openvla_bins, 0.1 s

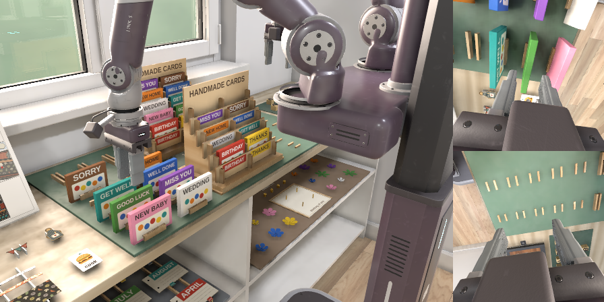R 172 -293 1292, -1 91 42, -76 -28 58, 70. L -208 53 845, -2 92 40, 76 27 -59, 36. Base. Camera 1289, 1 -91 -42

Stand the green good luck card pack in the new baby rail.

128 128 128 128 128 128 190 128 128 128 128 128 128 97 128 128 128
